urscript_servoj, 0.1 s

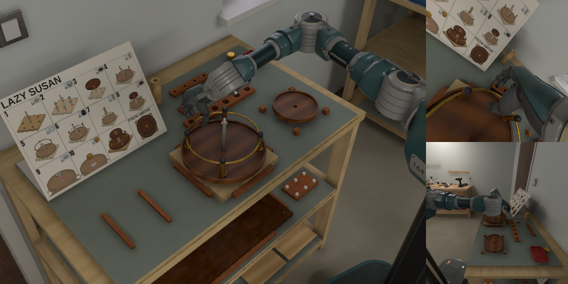R joints 95 89 -97 106 -128 90 -88, 439 -533 121, 0 0 -100, 26 -97 0, 46, tips 15 16 124, 24 77 126, 6 77 125, -10 40 65, -22 39 59. Torso joints 648. Base. Camera 883 426 1066, -33 -63 -70, -89 46 0
servoj([1.6550, 1.5579, -1.6860, 1.8524, -2.2308, 1.5672, -1.5298])
rq_move(133)
set_thumb([0.015, 0.016, 0.124])
set_index([0.024, 0.077, 0.126])
set_middle([0.006, 0.077, 0.125])
set_ring([-0.010, 0.040, 0.065])
set_little([-0.022, 0.039, 0.059])
set_torso([0.648])
set_base([0.000, 0.000, 0.0000])

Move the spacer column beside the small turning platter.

servoj([1.6624, 1.5584, -1.6751, 1.8511, -2.2257, 1.5801, -1.5421])
set_thumb([0.015, 0.016, 0.125])
set_middle([0.006, 0.078, 0.125])
set_little([-0.021, 0.039, 0.060])
set_base([0.000, 0.000, 0.0004])
